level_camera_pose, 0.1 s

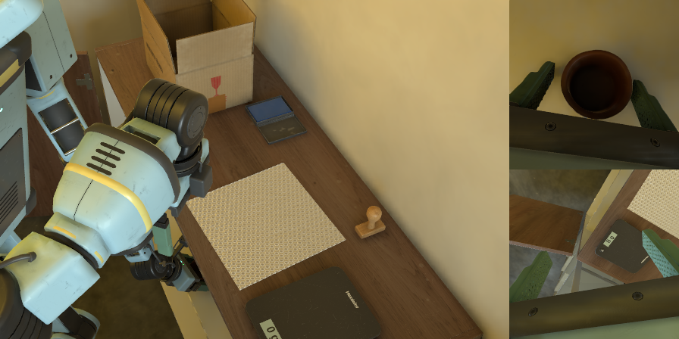R -92 698 548, 0 100 0, 34 0 94, 110. L -115 1371 882, 54 75 38, 57 1 -82, 91. Camera 1840, 2 73 68, 100 -2 0
R477674387500600500534500594110 L471843471554575538557501418091

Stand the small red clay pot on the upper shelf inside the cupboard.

L471842470554575538557501418094
